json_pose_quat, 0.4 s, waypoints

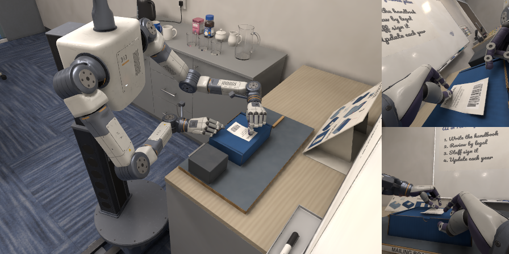R 457 119 912, 83 36 -43, 55 -42 72, 17, tips 15 25 124, 15 69 125, 6 44 74, -10 40 66, -21 39 59. L 595 121 926, 14 -63 -77, -17 75 -64, 0, tips 18 -36 125, 16 -57 126, 7 -44 74, -10 -40 66, -21 -39 59. Camera 614 -796 1663, -23 74 -63, 95 31 1
{"right": {"position": [0.457, 0.119, 0.912], "rotation": [0.137, 0.666, 0.520, 0.518], "gripper": 0.017, "thumb": [0.015, 0.025, 0.124], "index": [0.015, 0.069, 0.125], "middle": [0.006, 0.044, 0.074], "ring": [-0.010, 0.040, 0.066], "little": [-0.021, 0.039, 0.059]}, "left": {"position": [0.595, 0.121, 0.926], "rotation": [0.036, -0.104, 0.934, -0.341], "gripper": 0.000, "thumb": [0.018, -0.036, 0.125], "index": [0.016, -0.057, 0.126], "middle": [0.007, -0.044, 0.074], "ring": [-0.010, -0.040, 0.066], "little": [-0.021, -0.039, 0.059]}}

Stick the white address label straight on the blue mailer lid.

{"right": {"position": [0.462, 0.118, 0.910], "rotation": [0.137, 0.666, 0.520, 0.517], "thumb": [0.015, 0.024, 0.124], "little": [-0.021, 0.039, 0.060]}, "left": {"position": [0.568, 0.132, 0.919], "rotation": [0.037, -0.104, 0.934, -0.339], "gripper": 0.006, "thumb": [0.012, -0.030, 0.126], "index": [0.016, -0.057, 0.125]}}
